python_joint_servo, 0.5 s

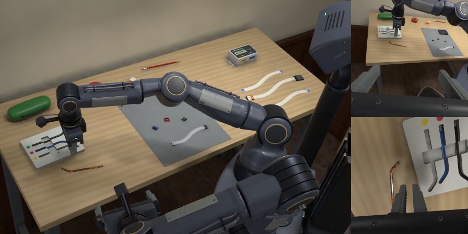R joints -13 81 38 25 -56 91 -10, 653 8 60, -1 -2 -100, 65 -76 0, 11. L joints 37 -5 -3 100 39 86 81, 369 315 311, 40 -73 -55, -82 -56 15, 110. Torso joints 509. Camera 171 953 1250, 13 -71 -69, -95 -28 12
right.servo_j([-0.234, 1.408, 0.669, 0.433, -0.984, 1.585, -0.178])
right.gripper.move(0.011)
left.servo_j([0.641, -0.083, -0.047, 1.745, 0.689, 1.504, 1.421])
left.gripper.move(0.110)
torso.move(0.509)

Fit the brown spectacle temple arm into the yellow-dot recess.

right.servo_j([-0.274, 1.466, 0.712, 0.453, -1.025, 1.767, 0.004])
right.gripper.move(0.010)
left.servo_j([0.641, -0.083, -0.047, 1.748, 0.689, 1.502, 1.419])
torso.move(0.510)
